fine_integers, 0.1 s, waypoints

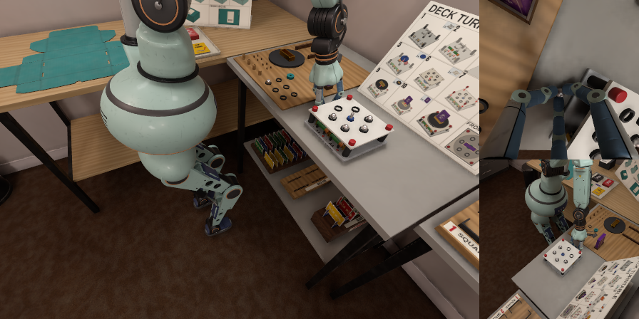R 376 -211 816, 18 -19 -97, -8 -98 18, 10, tips 0 -11 145, 13 7 146, -12 6 146. Base. Camera -160 -632 1278, 30 56 -77, 89 -45 2
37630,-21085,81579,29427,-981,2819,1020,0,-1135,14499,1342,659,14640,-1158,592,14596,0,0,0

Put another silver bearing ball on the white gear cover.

37653,-21187,81544,29425,-913,2717,0,0,-1035,14499,1241,659,14640,-1058,590,14596,-6,-1,0
